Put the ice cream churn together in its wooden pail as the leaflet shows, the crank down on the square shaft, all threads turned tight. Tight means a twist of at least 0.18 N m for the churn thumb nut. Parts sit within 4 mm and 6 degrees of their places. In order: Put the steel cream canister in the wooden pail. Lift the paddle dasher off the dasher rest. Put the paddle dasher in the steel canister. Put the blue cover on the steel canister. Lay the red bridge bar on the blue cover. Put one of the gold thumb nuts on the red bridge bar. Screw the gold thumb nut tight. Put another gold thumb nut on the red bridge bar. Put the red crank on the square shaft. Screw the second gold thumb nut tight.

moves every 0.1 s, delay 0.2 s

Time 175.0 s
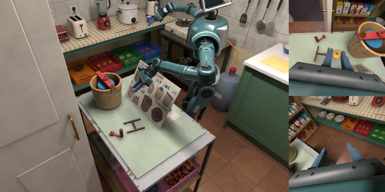C540 R512662681426565517522500598065e606645722 L483692499432571481475501597025e574643459

L500474548501514500500
L500474548501513500500
L500473548500513500500
Re500500501 L500473547500513500500e471490513
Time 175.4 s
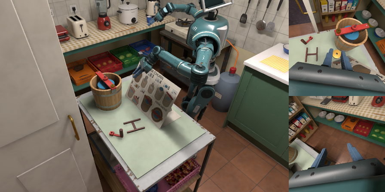C540 R512662681426565517522500598065e606645722 L483680520430571496495501600025e564644462

L500474546500513500500e472487515
L501476543500512500500e473490515
L501480537500511500500e477492515
L500485526500508500500
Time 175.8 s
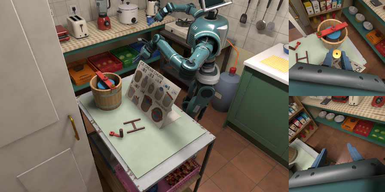C540 R512662681426565517522500598065e606645722 L483670538431572508512501599025e554641466

L500491516500504500500
L500496508501502500500
L500499502
hold
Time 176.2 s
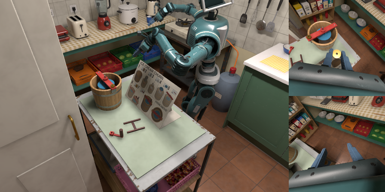C540 R512662681426565517522501598065e606645722 L483664549432572515522501598025e546638472

hold
hold
B500500503
B500499508
B500499514
